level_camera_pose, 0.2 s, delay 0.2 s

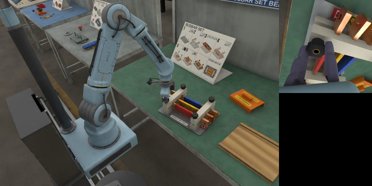R 60 715 817, 0 100 0, 22 0 98, 29. Camera 824, -8 63 77, 99 12 0
R515679454500600500522500598029

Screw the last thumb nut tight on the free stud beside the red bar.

R517679452500600500590500544000
